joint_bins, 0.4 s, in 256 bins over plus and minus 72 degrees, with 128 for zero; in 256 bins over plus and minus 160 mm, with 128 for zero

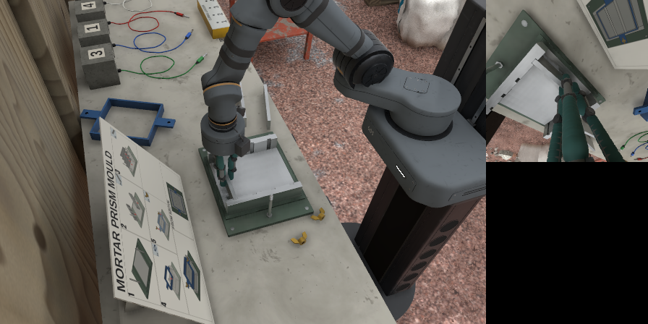R joints 44 -44 38 120 -7 26 -96, 500 -109 48, 0 0 -100, 100 0 0, 18. Torso joints 815. Base. Camera 669 530 894, -21 -61 -77, -95 31 1

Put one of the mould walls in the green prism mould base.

128 128 128 128 128 128 128 71 128 128 128 128
